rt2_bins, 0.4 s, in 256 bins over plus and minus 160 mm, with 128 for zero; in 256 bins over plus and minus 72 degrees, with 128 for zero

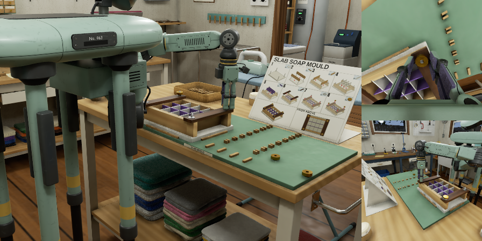R 663 -75 963, 0 0 -100, -52 -85 0, 37. Base. Camera -531 -917 1354, 71 64 -31, 67 -74 1

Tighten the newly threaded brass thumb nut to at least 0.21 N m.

0 128 128 128 128 128 212 176 128 128 128
